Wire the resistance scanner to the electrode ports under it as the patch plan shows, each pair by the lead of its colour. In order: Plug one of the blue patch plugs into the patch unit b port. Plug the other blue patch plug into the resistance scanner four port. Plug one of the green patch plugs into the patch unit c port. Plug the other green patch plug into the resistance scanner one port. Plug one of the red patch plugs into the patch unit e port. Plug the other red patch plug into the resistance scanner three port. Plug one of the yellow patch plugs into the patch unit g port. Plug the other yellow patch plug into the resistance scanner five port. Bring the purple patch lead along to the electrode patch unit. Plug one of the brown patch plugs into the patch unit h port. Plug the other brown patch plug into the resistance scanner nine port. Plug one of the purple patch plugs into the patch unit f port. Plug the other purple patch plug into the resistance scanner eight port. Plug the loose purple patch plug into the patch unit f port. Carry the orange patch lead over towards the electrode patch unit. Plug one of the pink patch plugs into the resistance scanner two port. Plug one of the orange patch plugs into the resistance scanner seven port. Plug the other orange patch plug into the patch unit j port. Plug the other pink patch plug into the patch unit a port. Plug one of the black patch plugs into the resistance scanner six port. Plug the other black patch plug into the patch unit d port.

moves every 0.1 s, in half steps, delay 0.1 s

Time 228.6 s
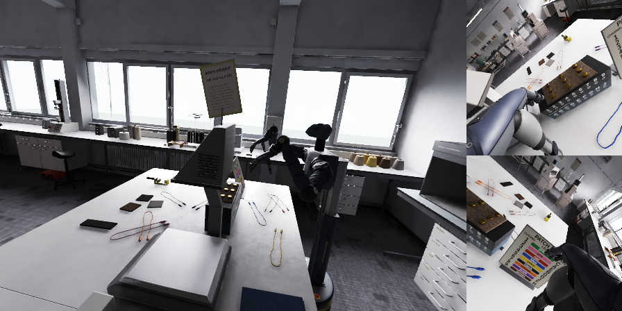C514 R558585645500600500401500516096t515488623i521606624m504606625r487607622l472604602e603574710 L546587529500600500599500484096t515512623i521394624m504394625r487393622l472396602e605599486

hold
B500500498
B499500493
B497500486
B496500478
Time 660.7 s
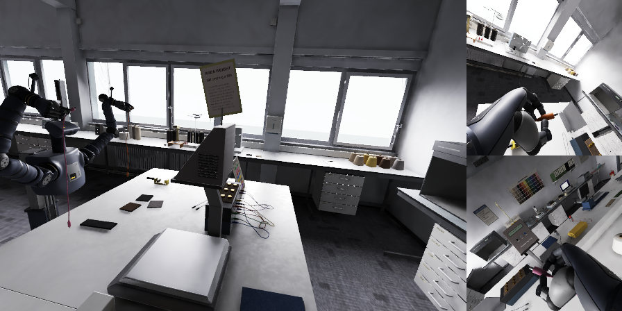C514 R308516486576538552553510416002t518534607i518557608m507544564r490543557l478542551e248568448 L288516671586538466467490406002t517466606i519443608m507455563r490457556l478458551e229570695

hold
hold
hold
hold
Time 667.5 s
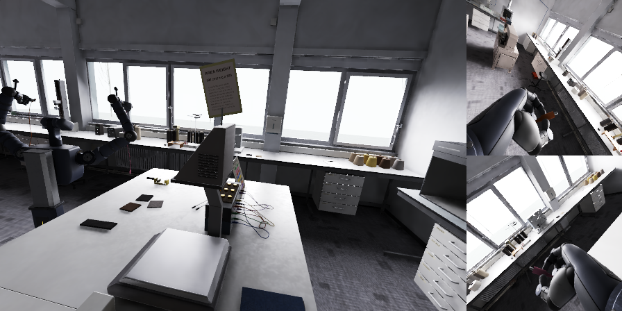C514 R262516702451538578586510550002t518534606i519557608m507544564r490543557l478541552e298568638 L076516688537538585593490464002t519466606i519443608m507455563r490457556l478458551e051570626

B567499483
Lt499496499 B569499484
B571499484
B572499482
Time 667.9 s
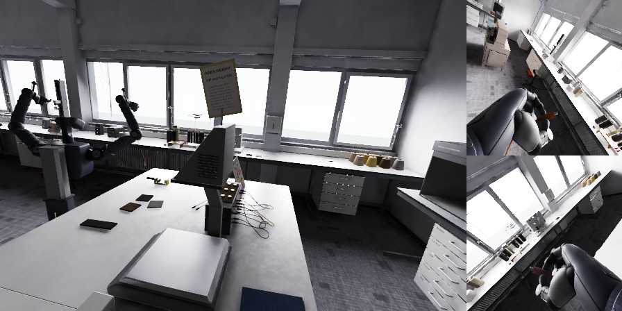C514 R265516727455538581589510545002t518534606i519557608m507544564r490543557l478541552e298568662 L080516723541538583591490459002t518466606i519443608m507455563r490457556l478458551e051570662

B573499482
B574499481
B575499481
L502500500 B574499481
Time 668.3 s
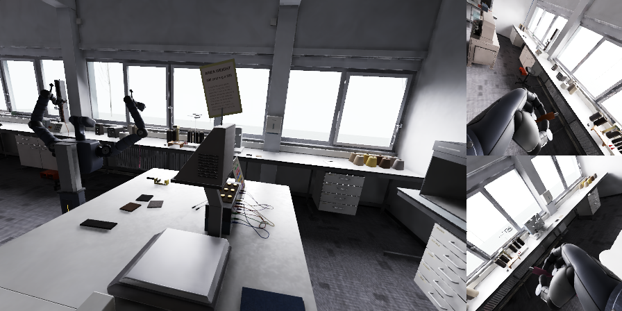C514 R271516754459538583591510540002t518534606i519557608m507544564r490543557l478541552e300568687 L085516760546538580588490454002t517466607i519443608m507455563r490457556l478458551e053570701

B574499481
B574499481
Lt501495498 B573499482
B571499482
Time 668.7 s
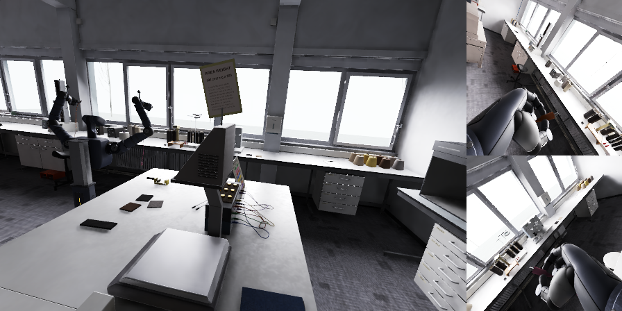C514 R278516781464538585593510535002t518534606i519557608m507544564r490543557l478541552e303568712 L093516798550538578586490449002t517466607i519444608m507455563r490457556l478458551e057570740

B569499483
B567499483
B565499484
B562499484
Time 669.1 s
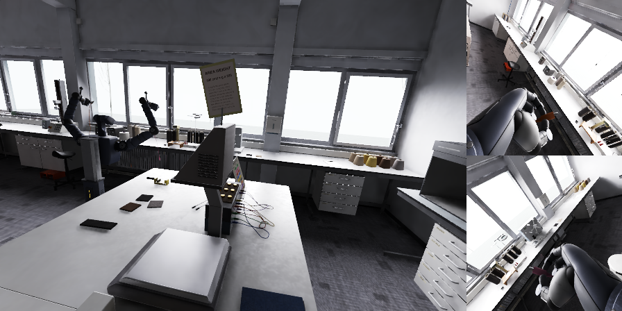C514 R286516806468538587595510530002t518534606i519557608m507544564r490543557l478541552e307568736 L102516832554538575583490445002t517466607i519443608m507455563r490457556l478458551e064570777

B560499485
B557499486
B553499488
B549499489
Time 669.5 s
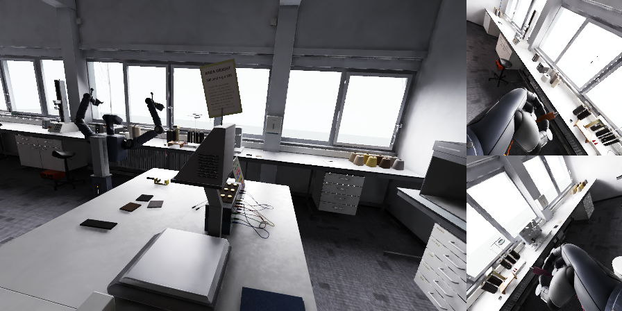C514 R294517827472538588596510526002t518534606i519557608m507544564r490543557l478541552e312568756 L111516861558538572580490441002t517466607i519443608m507455563r490457556l478458551e071570808

B545499490
B541499491
B536500492
B532500493
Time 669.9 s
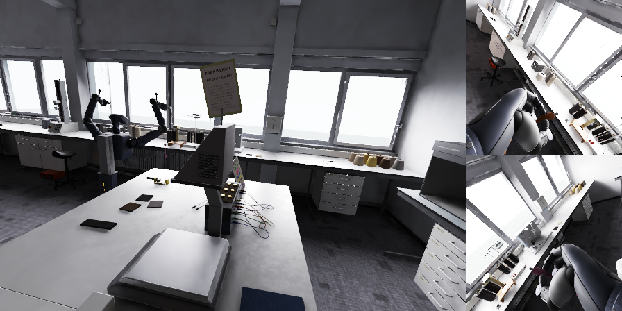C514 R300516842475538589597510523002t518534606i519557608m507544564r490543557l478541552e317568771 L119516882560538570578490439002t517466607i519443608m507455563r490457556l478458551e077570832

B527500493
B523500493
B518500495
B513500496
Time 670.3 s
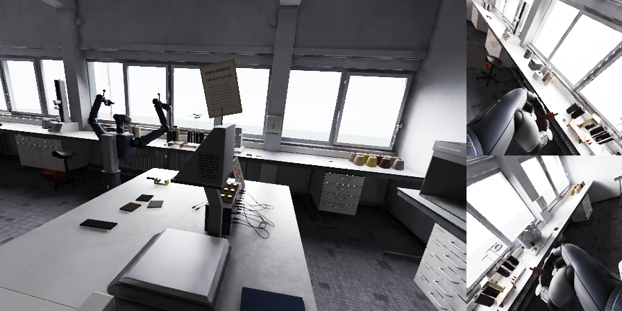C514 R304517851477538589597510521002t518534606i519557608m507544564r490543557l478541552e319568781 L124516895561538569577490437002t517466607i519443608m507455563r490457556l478458551e081570846

B507500497
B503500498
B503500496
B507500493
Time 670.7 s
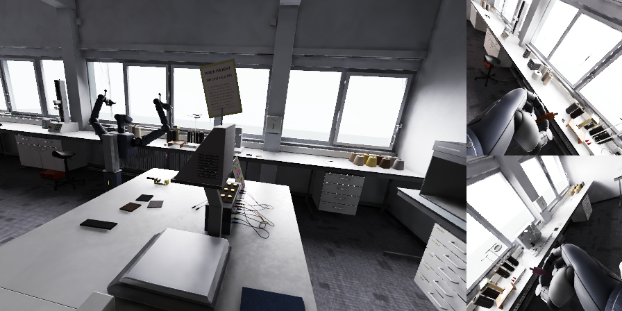C514 R305516853477538590597510520002t518534606i519557608m507544564r490543557l478541552e320568784 L125516897561538569577490437002t517466607i519443608m507455563r490457556l478458551e082570850

B513500488
B518499485
B523499481
B528499479
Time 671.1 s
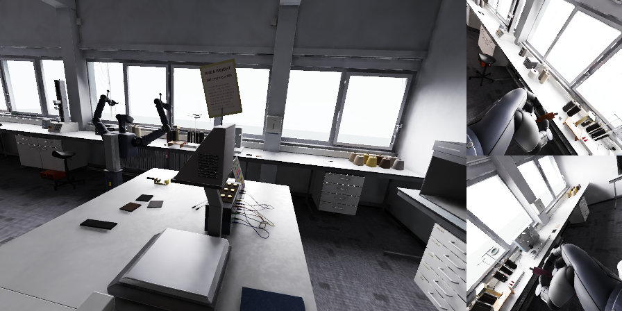C514 R309516853481538591598510516002t518534606i519557608m507544564r490543557l478541552e322568784 L131516906564538567574490434002t517466607i519443608m507455563r490457556l478458551e086570859

B533499476
L503500501t502495497 B537499471
B542499467
R503502503 B546498463
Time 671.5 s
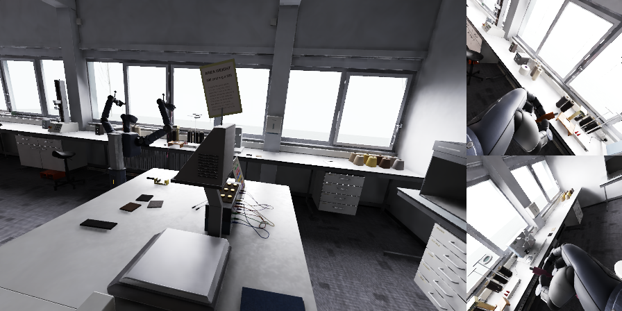C514 R319516858489538592599510508002t518534606i519557608m507544564r490543557l478541552e325568787 L146516925570538561568490428002t518466606i519443608m507455563r490457556l478458551e096570880

B550498459
B554498456
B558497454
B560497450
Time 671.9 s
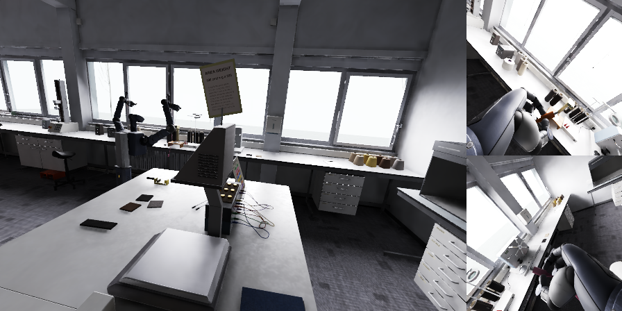C514 R335516862501538592599510495002t518534606i519557608m507544564r490543557l478541552e332568791 L172516951577538551559490420002t519466606i519443608m507455563r490457556l478458551e116570912

B563497449
R504500500 B566497447
B568496445
B570496443
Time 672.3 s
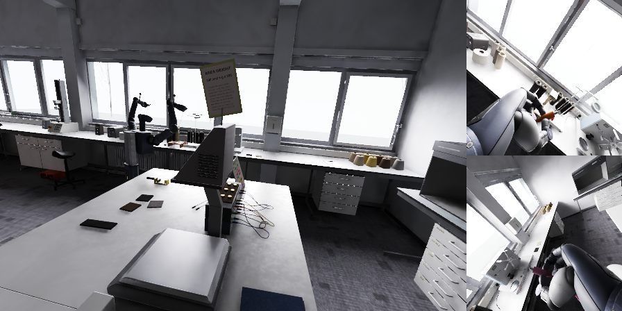C514 R355516865516538591597510479002t518534606i519557608m507544564r490543557l478541552e340568795 L209516979584538538545490411002t519466606i519443608m507455563r490457556l478458551e146570949

R503502497 B571496442
B573496441
L503498497 B574496440
B574496440
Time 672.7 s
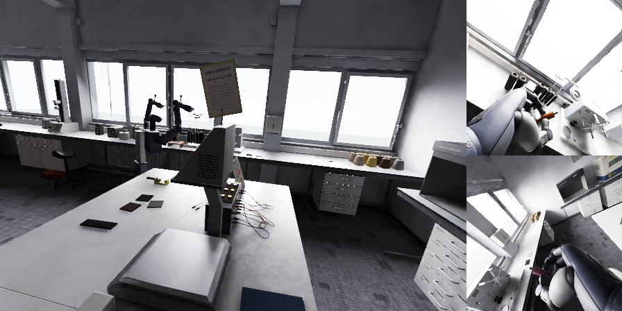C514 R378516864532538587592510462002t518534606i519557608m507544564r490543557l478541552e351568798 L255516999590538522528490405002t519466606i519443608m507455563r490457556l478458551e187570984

B573495439
B573495440
B573496442
B573496443
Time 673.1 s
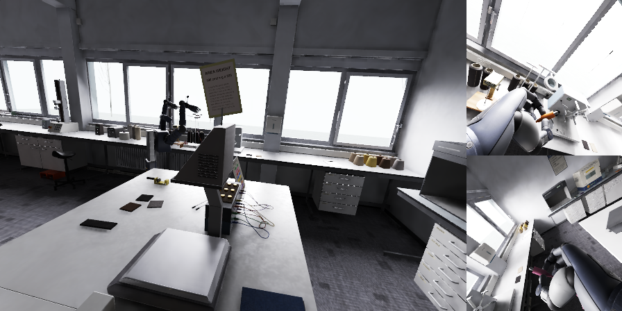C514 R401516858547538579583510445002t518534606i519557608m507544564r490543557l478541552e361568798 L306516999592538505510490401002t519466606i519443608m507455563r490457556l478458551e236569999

B571496442
B569496444
Lt500496499 B567496447
B565496448
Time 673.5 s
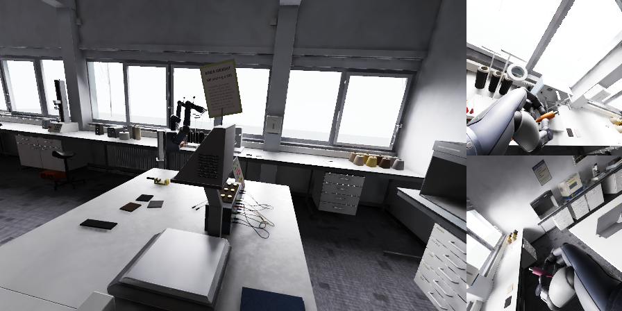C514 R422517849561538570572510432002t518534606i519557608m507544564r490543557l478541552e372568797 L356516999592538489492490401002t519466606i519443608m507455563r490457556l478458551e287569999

B562496451
B558497454
B555497458
B552498461
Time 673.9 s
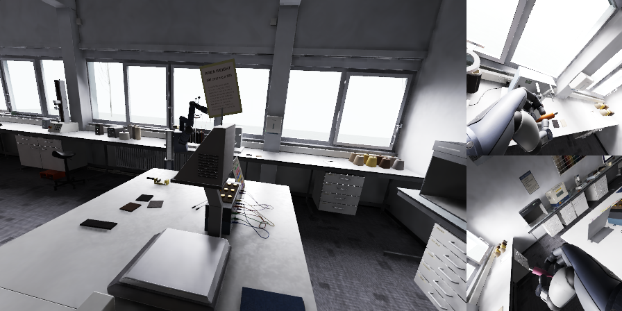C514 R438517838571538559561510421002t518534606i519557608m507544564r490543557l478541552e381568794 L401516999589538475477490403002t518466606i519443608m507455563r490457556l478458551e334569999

R496498499 B548498464
B544498467
B540499470
L494498499 B536499475
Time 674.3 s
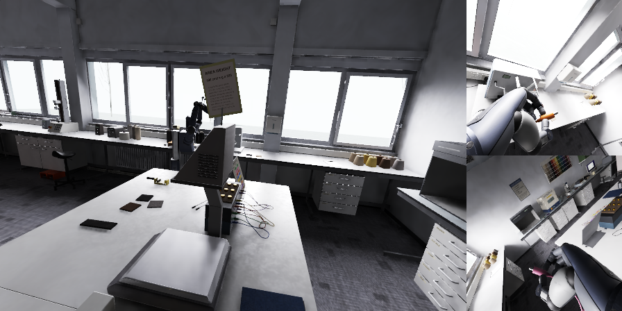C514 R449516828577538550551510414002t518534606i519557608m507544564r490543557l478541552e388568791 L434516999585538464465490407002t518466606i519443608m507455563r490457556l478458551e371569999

B531499478
B526499482
R496500502 L494500502 B520500487
R496498502 B515500490
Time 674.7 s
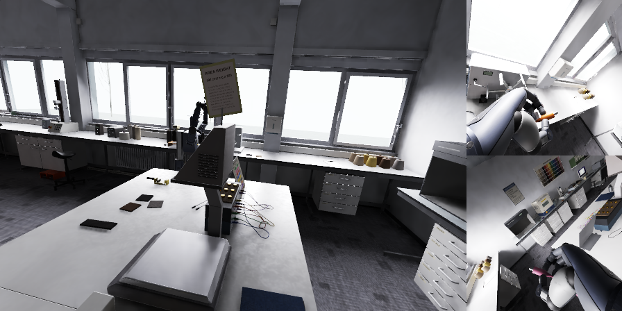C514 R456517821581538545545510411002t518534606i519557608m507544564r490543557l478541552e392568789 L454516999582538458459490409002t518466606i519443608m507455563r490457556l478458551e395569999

B511500492
B506500495
B504500497
B508500495
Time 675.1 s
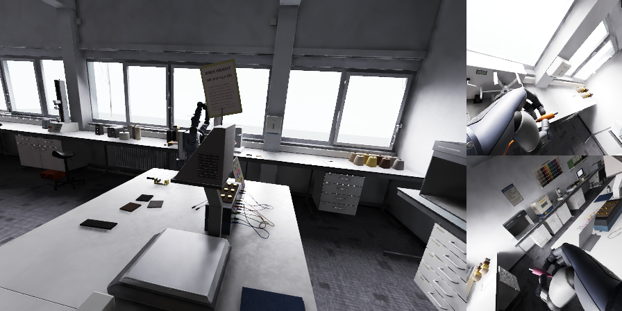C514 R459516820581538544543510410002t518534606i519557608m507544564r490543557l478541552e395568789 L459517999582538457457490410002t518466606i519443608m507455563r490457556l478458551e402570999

B517500492
B527500491
B536500491
B544500489
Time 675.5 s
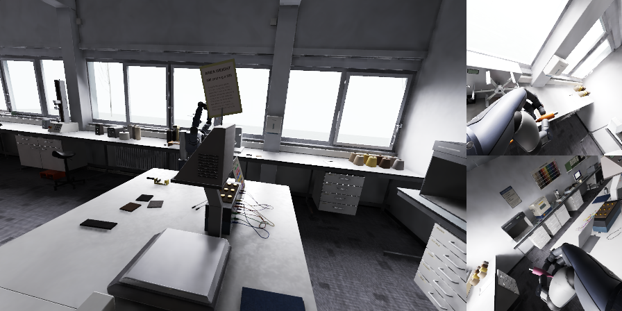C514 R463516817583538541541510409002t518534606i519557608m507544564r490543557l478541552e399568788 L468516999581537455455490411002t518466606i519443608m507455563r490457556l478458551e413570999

B552499486
B558499483
B562499483
B565499481
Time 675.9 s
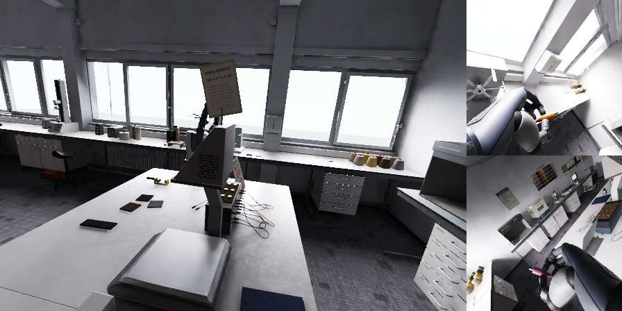C514 R483516812585538537536510407002t518534606i519557608m507544564r490543557l478541552e415568785 L497516997578538451450490414002t518466606i519443608m507455563r490457556l478458551e440570999

B568499479
R502502498 L504500498 B569499479
B568499479
B566499479
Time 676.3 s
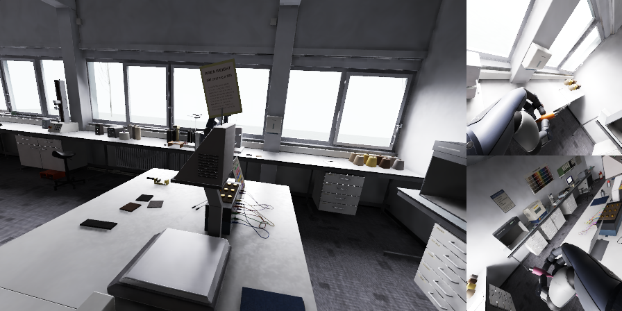C514 R506517803587538532530510405002t518534606i519557608m507544564r490543557l478541552e436568781 L533517987575538446445490417002t518466606i519443608m507455563r490457556l478458551e477570999

B563499480
B559499481
R496498501 L494498501 B553499483
B546499485
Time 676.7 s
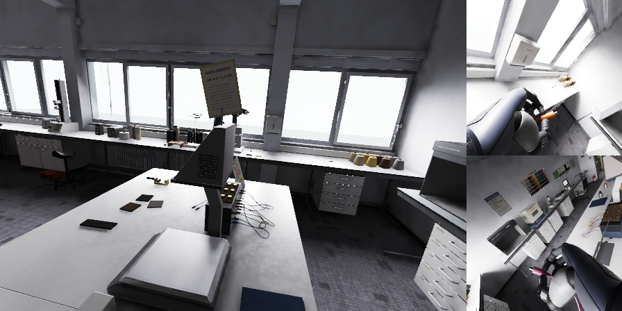C514 R526517793589538526524510404002t518534606i519557608m507544564r490543557l478541552e456568776 L564517975572538441440490421002t518466606i519443608m507455563r490457556l478458551e511570999

B539500488
B531500491
B521500493
B511500495
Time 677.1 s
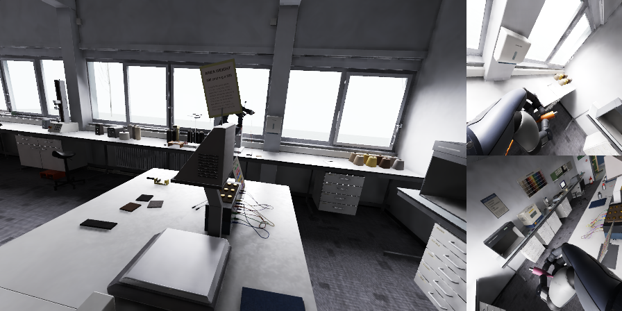C514 R538517787589538524521510403002t518534606i519557608m507544564r490543557l478541552e468568772 L581516968570538439438490422002t518466606i519443608m507455563r490457556l478458551e532569999

hold
B501500498
B501500498
B502500497
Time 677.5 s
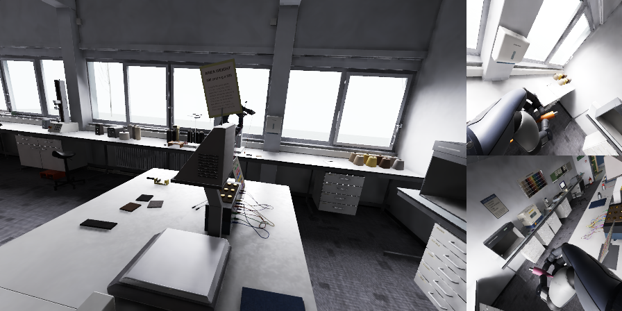C514 R539516787590538523521510403002t518534606i519557608m507544564r490543557l478541552e470568771 L582516967570538439437490423002t518466606i519443608m507455563r490457556l478458551e536569999

B503500497
B505500498
B506500498
B506500498
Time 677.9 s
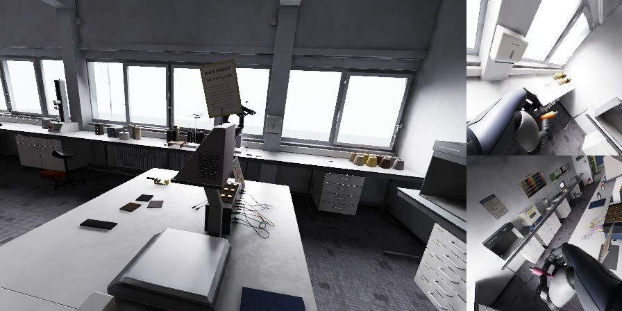C514 R540516786590538523520510403002t518534606i519557608m507544564r490543557l478541552e471568771 L585516966569538438437490423002t518466606i519443608m507455563r490457556l478458551e538569999

B506500498
B507500498
B509500497
R502500500 B509500497
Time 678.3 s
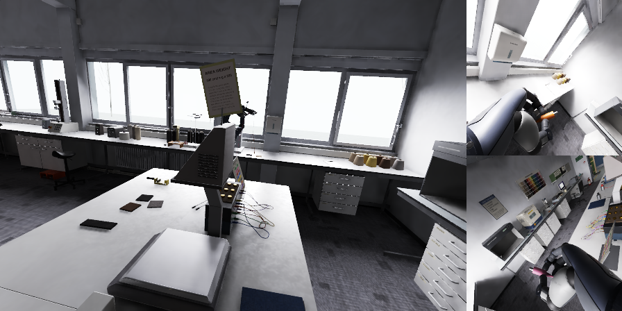C514 R542516785590538522520510402002t518534606i519557608m507544564r490543557l478541552e473568770 L588516964569538438436490424002t518466606i519443608m507455563r490457556l478458551e541569999

B509500497
B510500497
B510500497
B510500497
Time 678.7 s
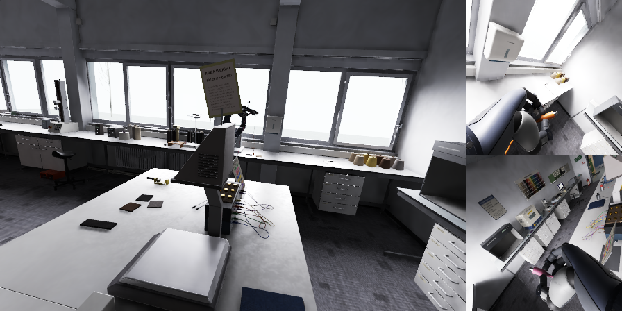C514 R545516783590538521519510402002t518534606i519557608m507544564r490543557l478541552e475568769 L593516962568538437435490424002t518466606i519443608m507455563r490457556l478458551e547569999

B511500497
B511500497
B511500497
B511500496
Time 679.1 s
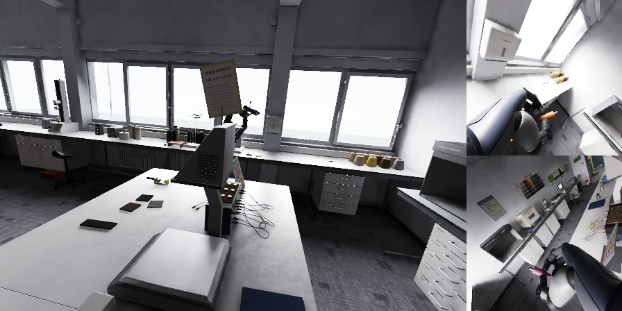C514 R549516781590538520518510402002t518534606i519557608m507544564r490543557l478541552e479568768 L598516960567538437435490425002t518466606i519443608m507455563r490457556l478458551e552569999

B510500496
B510500497
B510500497
B510500497
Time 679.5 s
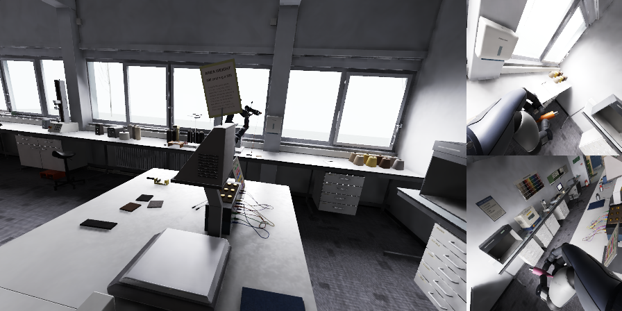C514 R552516779590538519517510402002t518534606i519557608m507544564r490543557l478541552e482568767 L603516957567538436434490425002t518466606i519443608m507455563r490457556l478458551e557569999

B509500497
B509500497
B508500497
B508500497
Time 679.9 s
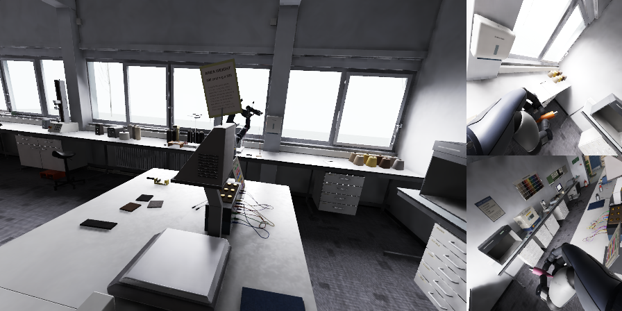C514 R555516777591538518516510402002t518534606i519557608m507544564r490543557l478541552e485568765 L608516955566538435433490426002t518466606i519443608m507455563r490457556l478458551e562569999

B507500498
B506500498
B505500498
B504500499
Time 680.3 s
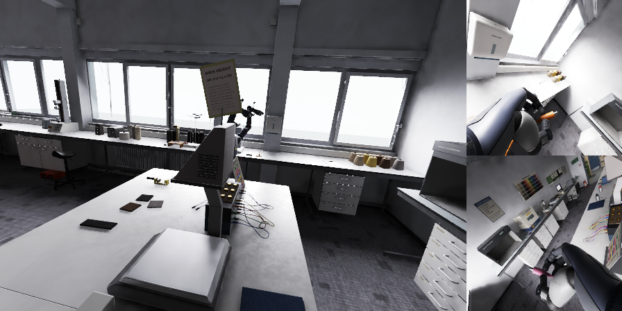C514 R557516776591538518515510402002t518534606i519557608m507544564r490543557l478541552e487568765 L611516953566538435433490427002t518466606i519443608m507455563r490457556l478458551e566569999

B503500499
B503500499
hold
hold
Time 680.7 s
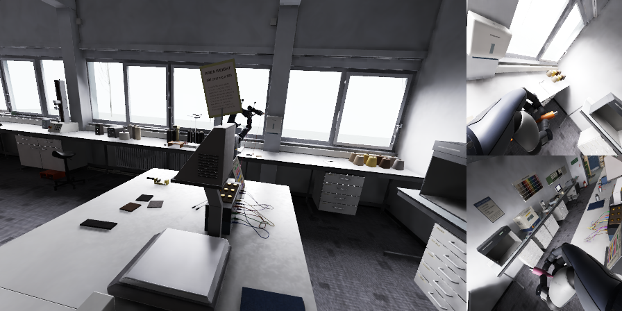C514 R558516775591538518515510402002t518534606i519557608m507544564r490543557l478541552e488568764 L612516953566538435433490427002t518466606i519443608m507455563r490457556l478458551e568569998

hold
hold
hold
hold
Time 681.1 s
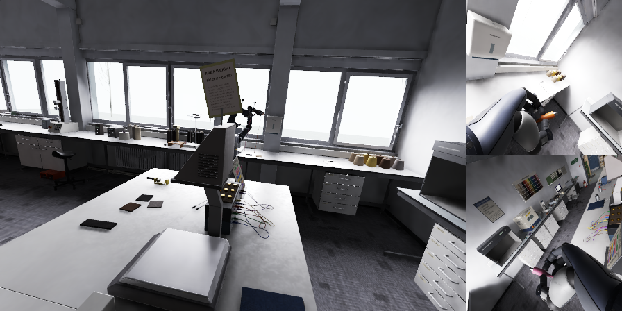C514 R558516775591538518515510402002t518534606i519557608m507544564r490543557l478541552e488568764 L612516953566538435433490427002t518466606i519443608m507455563r490457556l478458551e568569998

hold
hold
hold
hold
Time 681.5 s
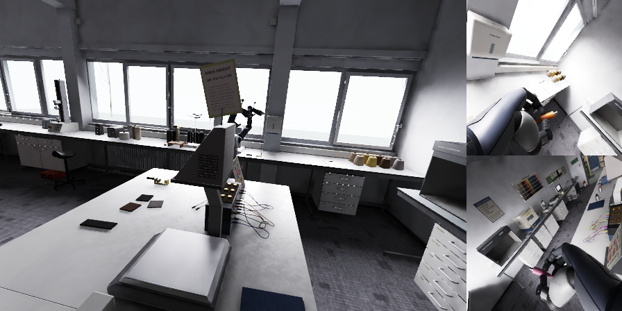C514 R558516775591538518515510402002t518534606i519557608m507544564r490543557l478541552e488568764 L613516953566538435433490427002t518466606i519443608m507455563r490457556l478458551e568569998

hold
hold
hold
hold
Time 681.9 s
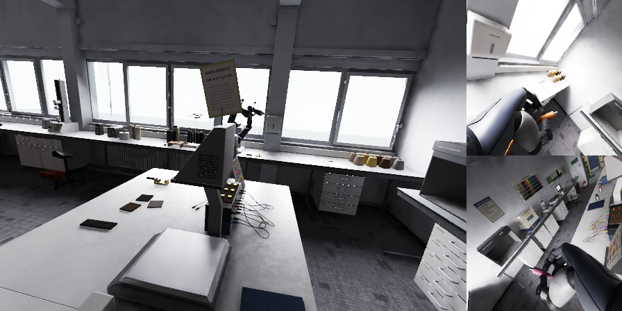C514 R558516775591538518515510402002t518534606i519557608m507544564r490543557l478541552e488568764 L612516953566538435433490427002t518466606i519443608m507455563r490457556l478458551e568569998

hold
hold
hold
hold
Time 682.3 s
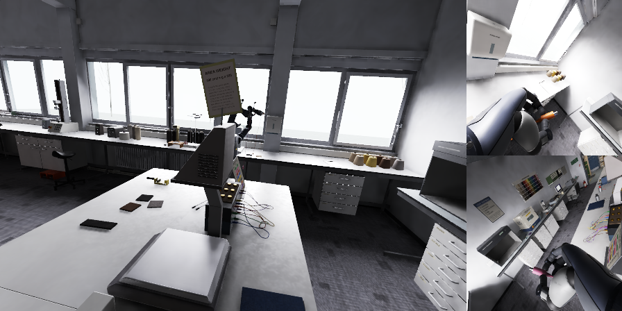C514 R558516775591538518515510402002t518534606i519557608m507544564r490543557l478541552e488568764 L612516953566538435433490427002t518466606i519443608m507455563r490457556l478458551e568569998

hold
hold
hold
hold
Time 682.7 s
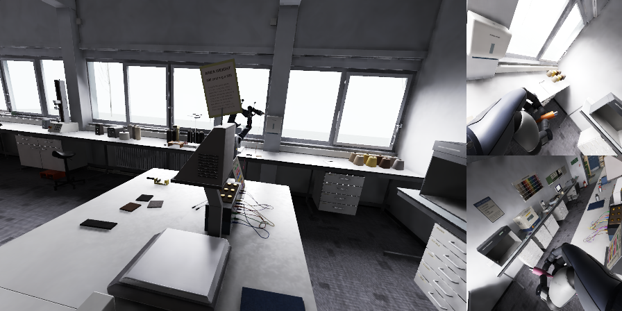C514 R558516775591538518515510402002t518534606i519557608m507544564r490543557l478541552e488568764 L612516953566538435433490427002t518466606i519443608m507455563r490457556l478458551e568569998

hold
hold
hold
Lt499496498
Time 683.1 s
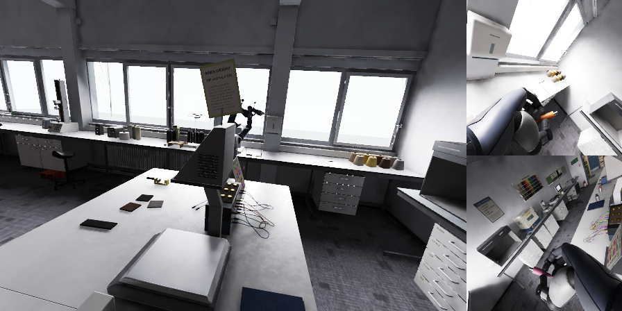C514 R558516775591538518515510402002t518534606i519557608m507544564r490543557l478541552e488568764 L612516953566538435433490427002t518466606i519443608m507455563r490457556l478458551e568569998

hold
hold
hold
hold
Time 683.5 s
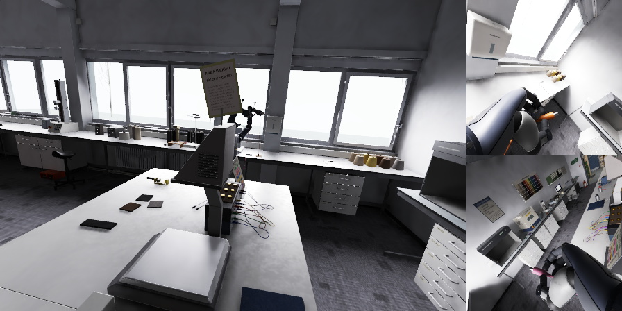C514 R558516775591538518515510402002t518534606i519557608m507544564r490543557l478541552e488568764 L612516953566538435433490427002t517466606i519443608m507455563r490457556l478458551e568569998

hold
hold
hold
hold
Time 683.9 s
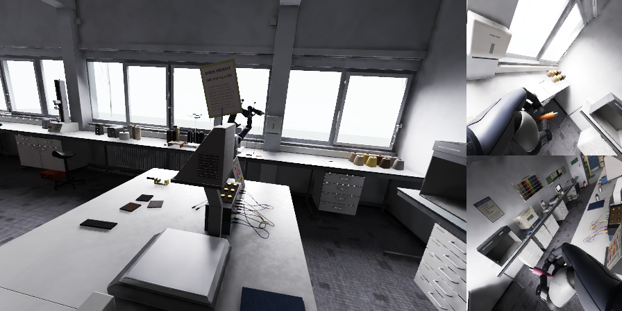C514 R558516775591538518515510402002t518534606i519557608m507544564r490543557l478541552e488568764 L612516953566538435433490427002t517466606i519443608m507455563r490457556l478458551e568569998

hold
hold
hold
hold
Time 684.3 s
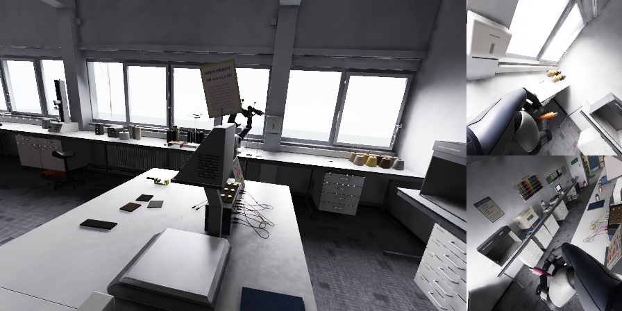C514 R558516775591538518515510402002t518534606i519557608m507544564r490543557l478541552e488568764 L612516953566538435433490427002t517466606i519443608m507455563r490457556l478458551e568569998

hold
hold
hold
hold
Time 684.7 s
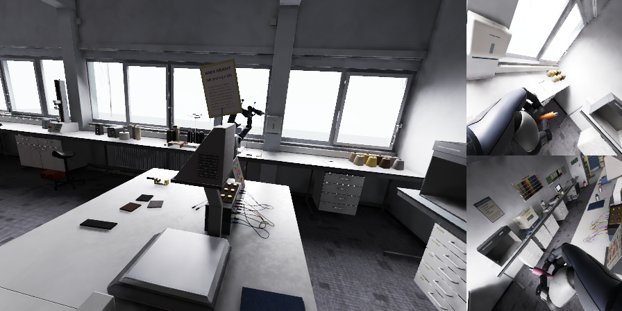C514 R558516775591538518515510402002t518534606i519557608m507544564r490543557l478541552e488568764 L612516953566538435433490427002t517466606i519443608m507455563r490457556l478458551e568569998

hold
hold
Lt502496498
hold
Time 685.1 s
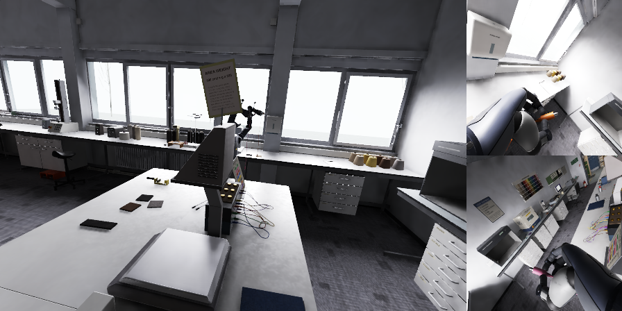C514 R558516775591538518515510402002t518534606i519557608m507544564r490543557l478541552e488568764 L612516953566538435433490427002t517466606i519443608m507455563r490457556l478458551e568569998

hold
hold
hold
hold
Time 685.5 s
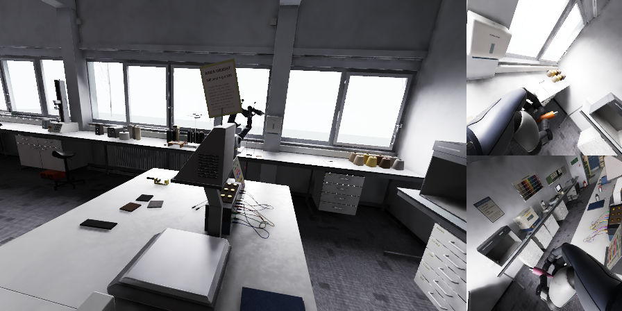C514 R558516775591538518515510402002t518534606i519557608m507544564r490543557l478541552e488568764 L612516953566538435433490427002t518466606i519443608m507455563r490457556l478458551e568569998

hold
hold
hold
hold
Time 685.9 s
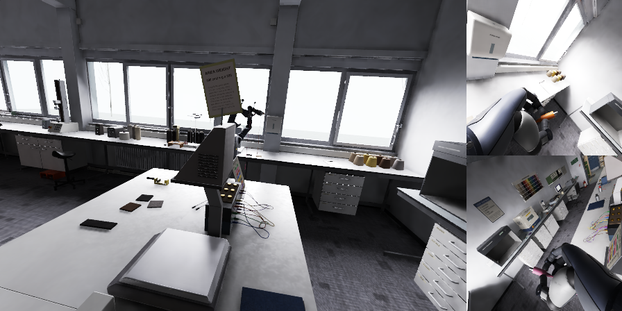C514 R558516775591538518515510402002t518534606i519557608m507544564r490543557l478541552e488568764 L612516953566538435433490427002t518466606i519443608m507455563r490457556l478458551e568569998

hold
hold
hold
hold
